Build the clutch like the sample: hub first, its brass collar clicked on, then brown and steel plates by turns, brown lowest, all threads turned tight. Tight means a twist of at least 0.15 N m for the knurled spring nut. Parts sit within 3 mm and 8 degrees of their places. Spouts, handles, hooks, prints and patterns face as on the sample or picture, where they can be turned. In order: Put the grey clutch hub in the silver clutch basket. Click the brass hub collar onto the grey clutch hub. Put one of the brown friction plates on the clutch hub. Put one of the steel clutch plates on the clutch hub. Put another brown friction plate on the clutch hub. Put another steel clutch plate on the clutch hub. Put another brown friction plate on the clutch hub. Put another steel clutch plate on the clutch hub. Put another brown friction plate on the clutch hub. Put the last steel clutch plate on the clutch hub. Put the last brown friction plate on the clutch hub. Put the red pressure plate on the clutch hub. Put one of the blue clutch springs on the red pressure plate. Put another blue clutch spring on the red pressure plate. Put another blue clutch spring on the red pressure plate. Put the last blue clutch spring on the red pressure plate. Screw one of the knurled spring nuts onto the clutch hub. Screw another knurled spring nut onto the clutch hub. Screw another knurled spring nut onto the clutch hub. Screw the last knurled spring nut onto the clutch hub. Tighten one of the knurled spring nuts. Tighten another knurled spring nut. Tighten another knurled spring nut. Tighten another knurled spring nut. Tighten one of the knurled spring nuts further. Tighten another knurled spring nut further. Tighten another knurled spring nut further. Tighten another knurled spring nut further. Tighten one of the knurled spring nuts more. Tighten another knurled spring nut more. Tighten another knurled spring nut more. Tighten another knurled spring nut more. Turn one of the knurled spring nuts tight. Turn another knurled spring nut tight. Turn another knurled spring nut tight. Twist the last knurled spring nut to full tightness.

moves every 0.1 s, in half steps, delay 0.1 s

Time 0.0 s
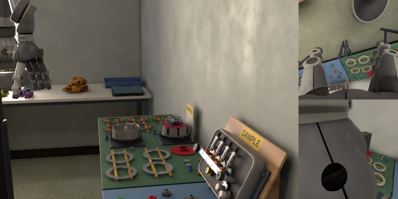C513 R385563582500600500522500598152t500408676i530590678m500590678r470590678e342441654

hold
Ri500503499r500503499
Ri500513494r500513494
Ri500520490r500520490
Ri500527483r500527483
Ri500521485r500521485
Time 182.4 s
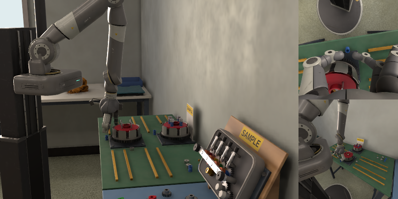C513 R445637679486599500505500600022t500476658i530624657m500521660r470624658e458472657

Rr500501499
Rr500502498
hold
hold
R500508498
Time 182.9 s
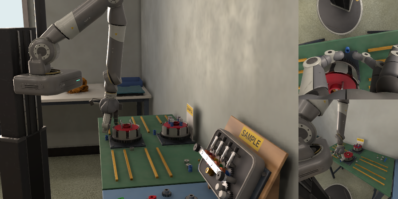C513 R445637679486599500505500600022t500476658i530624657m500521660r470623659e458472657

R502516498
R502520500
R502520500
R500520500
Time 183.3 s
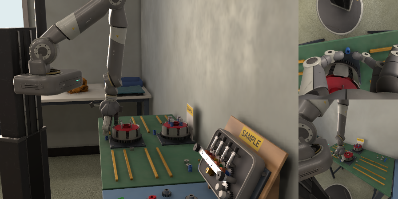C513 R445640679486599500505500600022t500476658i530624657m500521660r470623659e459474661

R500516500
hold
hold
hold
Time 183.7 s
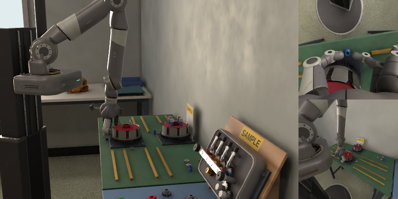C513 R445643679486599500505500600022t500476658i530624657m500521660r470623659e460476666

hold
R500500500
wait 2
Rt500505500m500495500r500502498
hold
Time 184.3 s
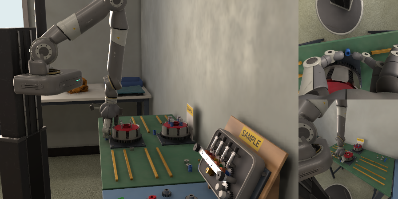C513 R445643679486599500505500600022t500476658i530624657m500521660r470623659e460476667

Rt500505500m500495500
Rt500504500m500495500
Rt500503500m500495500
Rt500503500m500495500
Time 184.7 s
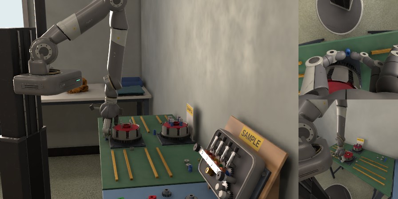C513 R445643679486599500505500600011t500481658i530624657m500516660r470622659e460476667

Rt500500499m500499499r500502498
Rt500501498i500498502m500496497r500499500
Rt500502498i500493506m500495497r500496504
Rt500503498i500491507r500494505
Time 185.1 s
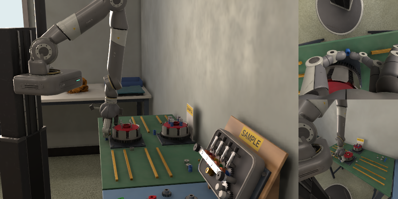C513 R445643679486599500505500600009t500481658i530623658m500513659r470619662e460476666

Ri500491507r500495504
Ri500492506r500495504
Ri500492505r500496503
R500496500i500493504
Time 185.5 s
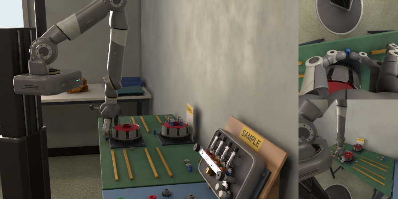C513 R445643679486599500505500600008t500481658i530612667m500513659r470613667e460476667

R500488500i500495503r500498501
R500480498i500494504
R502472498502504500500
R504460498502512500500t500503499i500496502r500496502
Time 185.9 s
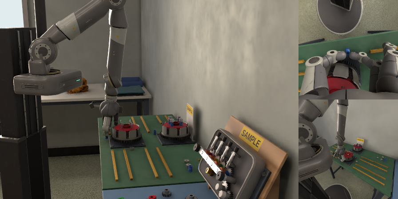C513 R445640679486599501505500600008t500482658i530604672m500513660r470610668e459474662

R506444498500520500500
R516430497500528500500r500495503
R526418494500536500500i500499500r500495503e443444416
R539416489500540502500e437448421
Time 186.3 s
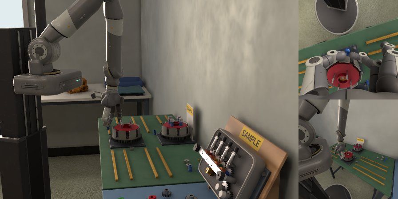C513 R448626678487599503523500597008t500482658i530601673m500513660r470606671e453465647

R553424488500540502500e444462426
R561440489502538502500e459478441
R559462489502532502500t500503498r500498501e479490462
R547482490500524500500e496500478
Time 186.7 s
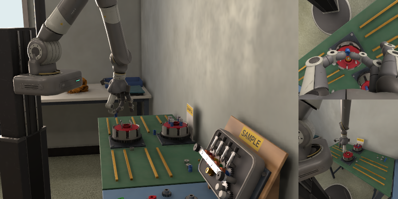C513 R459611676488599507550500586008t500482658i530600673m500513660r470603673e440456632

R530502494500516500500e507508491
R516508497500510500500e510508499
hold
hold
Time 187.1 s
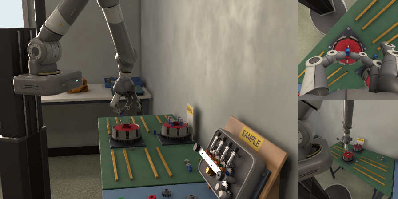C513 R465610674489599508559500580008t500482658i530600673m500513660r470601673e441457629

R500502500
hold
R500500500
hold
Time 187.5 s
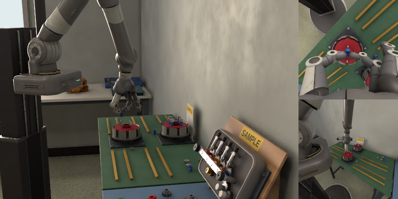C513 R465611675489599508559500581008t500482658i530600673m500513660r470601673e441457629

hold
hold
R498506502500500498500
R496514502501500494500
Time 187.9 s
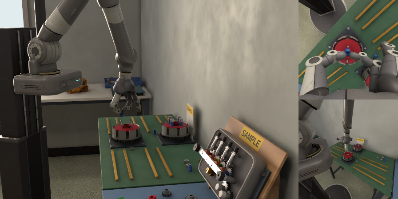C513 R465611675489599508559500580008t500482658i530600673m500513660r470601673e441457630

R494520502501500494500
R494522504501500494500
R496524502
R498528500
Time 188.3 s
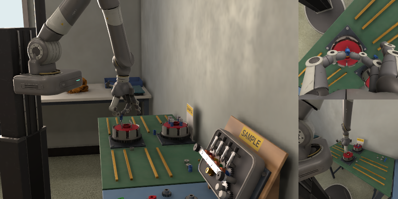C513 R464615675493599509559497580008t500482658i530600673m500513660r470601673e443457633

R500528500
R500526500
R500522500
R500516500
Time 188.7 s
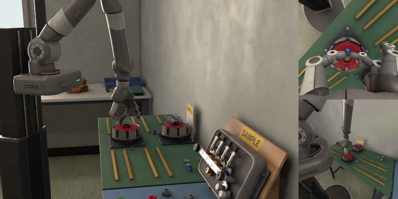C513 R464622675493599509559496580008t500482658i530600673m500513660r470601673e448461636

hold
hold
hold
hold
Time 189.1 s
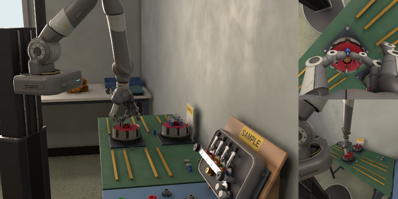C513 R464623675494599509559496580008t500482658i530600673m500513660r470601673e449462638

hold
R502502500
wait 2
R500500498t500502499m500497499r500499500
Rt500501500m500499500
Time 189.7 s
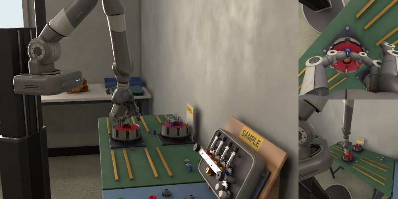C513 R464623675494599509559496580008t500482658i530600673m500513660r470601673e449463638

Rt500499500m500501500r500501500
Rt500497500m500502500r500501500
Rt500496500m500504500
Ri500511494m500506500r500510494
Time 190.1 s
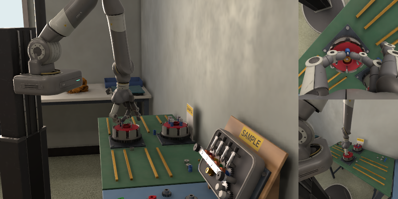C513 R464623675494599509559496580009t500481658i530600673m500514660r470602673e449463638

Ri500515491r500515490
Ri500516489r500515490
Ri500513490m500501500r500513490
Ri500510492r500509493
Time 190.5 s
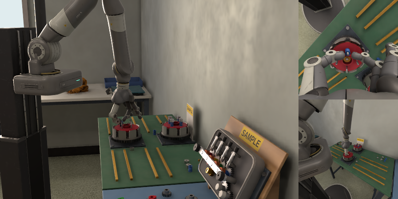C513 R464623675494599509559496580018t500478658i530614665m500519660r470615665e449462638

Rr500506495
Ri500503497r500503497
Ri500502499
Rr500501499
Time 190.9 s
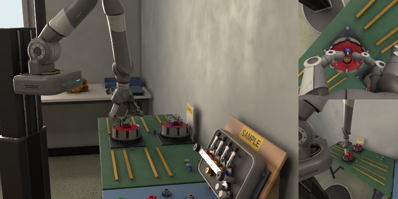C513 R464623675494599509559496580018t500478658i530623658m500519660r470624658e449462638

R500492500498500498500r500505496
R500480502496500496500r500505496
R504466506494500495500r500502498
R513458509494500495500t500498500m500502500
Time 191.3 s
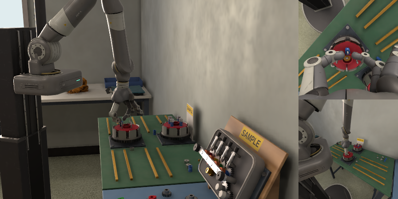C513 R464621675495600508559497580018t500478658i530625657m500519660r470625657e447460640

R536468523494498497500
R561486535494498497500r500502498
R580504546494498497500r500503497
R585512551494496497500
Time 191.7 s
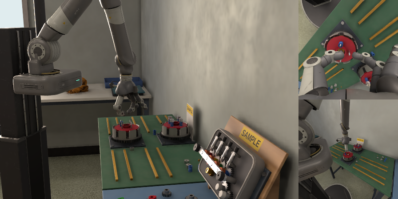C513 R472615680499600503559499581021t500476658i530625657m500521660r470622659e445458643

R585514551
R584516547500498498500
R578524544r500504496
R572532540500496498500
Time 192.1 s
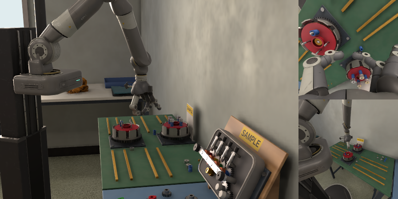C513 R489617690499600500557501582022t500476658i530625657m500521660r470622659e455467649

R555542532
R538550521502498498500e537554511
R523554514502498498500
R517554507
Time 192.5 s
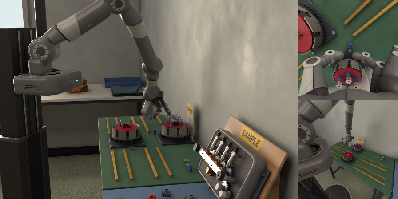C513 R504627698499600500555501583022t500476658i530625657m500521660r470622659e464480653

R508540505
R502524504
R500510500
R500504498500498500500
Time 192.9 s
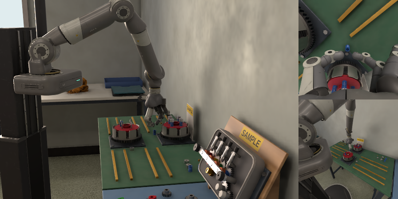C513 R506636700500600500555500584022t500476658i530625657m500521660r470622659e468487656

hold
hold
hold
R500498500
hold
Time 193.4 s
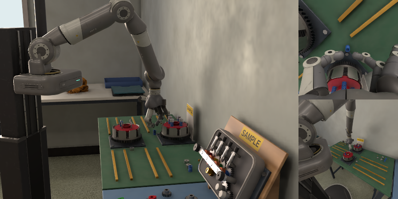C513 R506637699500600500554500584022t500476658i530625657m500521660r470622659e468487656

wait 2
R500506500
R500514500
R500520500
R500522500
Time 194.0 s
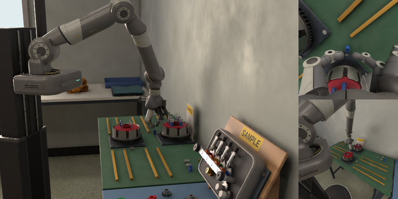C513 R506638700500600500554500584022t500476658i530625657m500521660r470622659e469488656

R500522500
R500516500
R500508500
hold
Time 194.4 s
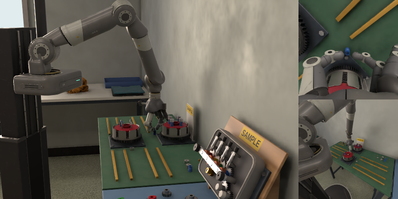C513 R506643700500600500554500584022t500476658i530625657m500521660r470622659e470492657

hold
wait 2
Rt500505500m500495500r500502498
hold
Rm500495500
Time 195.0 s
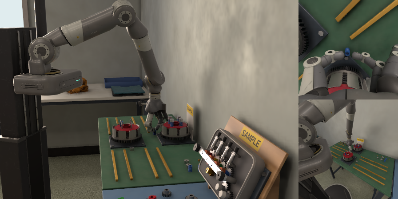C513 R506643700500600500554500584020t500477658i530625657m500520660r470622659e470492657

Rt500504500m500495500r500503497
Rm500495500
Rt500503500m500495500
Rt500499500m500499500
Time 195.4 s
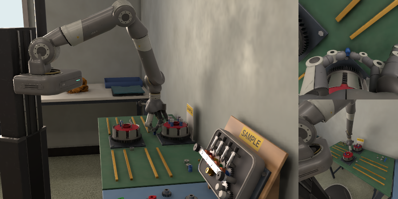C513 R506643700500600500554500584009t500482658i530625657m500514660r470621661e470492657

Rt500501499i500498501m500497498r500503497
Rt500502498i500494505m500495497r500499501
Ri500493506r500496503
Rt500503498i500492506r500495504
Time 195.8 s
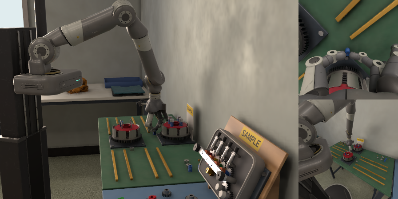C513 R506643700500600500554500584008t500482658i530621660m500513660r470619662e470492657

Ri500492506r500494504
Ri500492506r500494505
Ri500492505r500494504
Ri500492505r500494504
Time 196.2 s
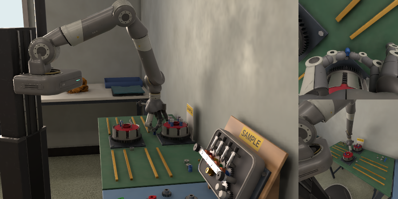C513 R506643700500600500554500584008t500482658i530611667m500513660r470612667e470492657

R500494500i500493504r500497502
R500486500i500493504r500497502
R498476498
R498468496
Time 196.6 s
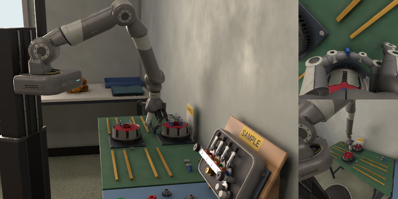C513 R506641700500600500554500584008t500482658i530602673m500513660r470607671e470491657

R493454491500502500500
R487438483
R475430468500502500500
R457434447500504500500
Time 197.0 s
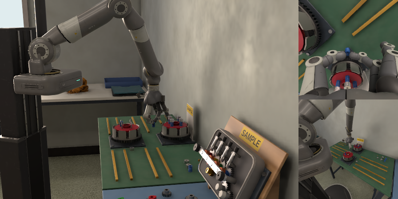C513 R505631698500600500555500584008t500482658i530601674m500513660r470606671e466482654

R444442432
R440448427500502502500
R440454427500504502500
R440456427
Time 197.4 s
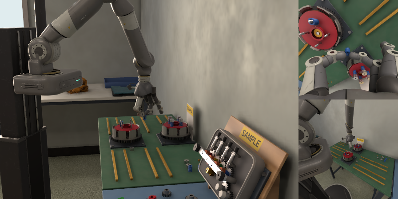C513 R492616682501600500557499582008t500482658i530601674m500513660r470606671e454467645

R444462432500504502500
R453472440
R464490455498502502500
R478506474e491498487
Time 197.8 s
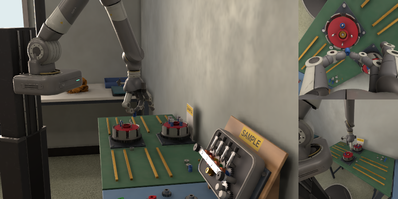C513 R481609668501600501559499581008t500482658i530600674m500513660r470606671e441456636

R491510489
R496504494
R498500498
hold
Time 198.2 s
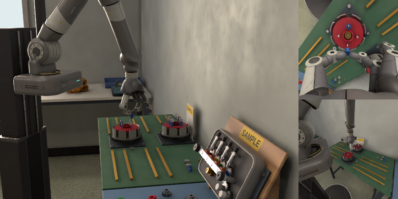C513 R478610665500600500559500581008t500482658i530600674m500513660r470606671e440455635

hold
hold
hold
hold
R500508500
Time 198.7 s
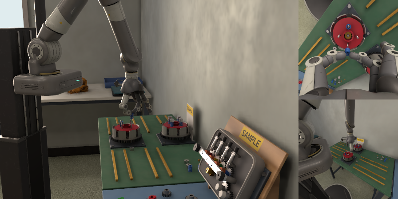C513 R478610665500600500559500581008t500482658i530600674m500513660r470606671e440455635

R498516502
R498520502
R496522500
R498526500
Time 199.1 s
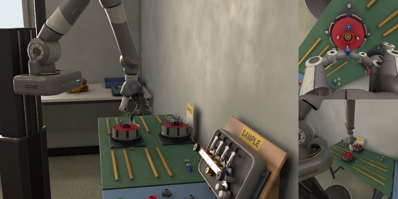C513 R478614666500600500559500581008t500482658i530600674m500513660r470606671e442457636

R500528500
R500528502
R500526500
R500522500
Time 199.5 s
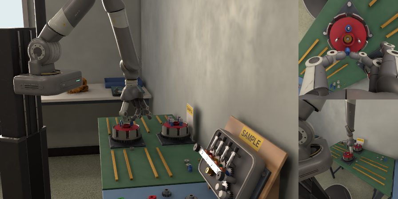C513 R478620666500600500559500581008t500482658i530600674m500513660r470606671e447460638

R500514500
R500506500
hold
hold
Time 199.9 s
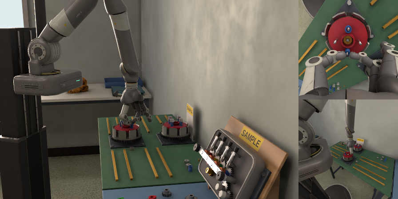C513 R478623666500600500559500581008t500482658i530600674m500513660r470606671e449463640

R498502500
R496502502
R496502502
Rt500503499m500497499
Rt500501500m500499500
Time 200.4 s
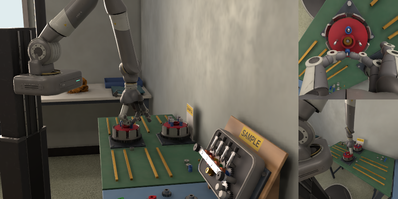C513 R477623666500600500559500581008t500482658i530600674m500513660r470606671e450463641

Rt500499500m500501500
Rt500497500m500502500
Rt500496500m500504500
Ri500507496m500506500r500505497
Ri500515491r500511492
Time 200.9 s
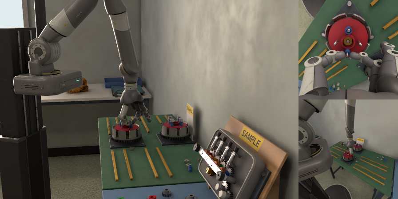C513 R477624666500600500559500581013t500479658i530601674m500515660r470607671e450463641

Ri500516490r500513490
Ri500515489r500510492
Ri500510492
Ri500507494r500508493
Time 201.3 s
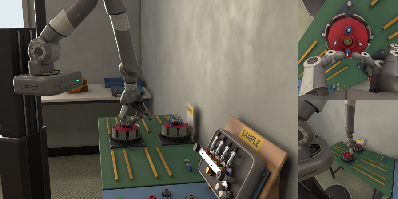C513 R477624666500600500559500581018t500478658i530619662m500519660r470618663e450463641

hold
Ri500502498
Rt500501500r500504497
R500490500
R500480498r500502498
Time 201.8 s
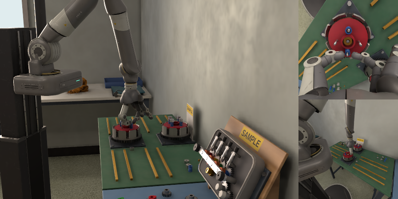C513 R477624666500600500559500581018t500478658i530624657m500519660r470623659e450463641

R501466494
R509458485t500498500m500502500
R525470464
R543488442
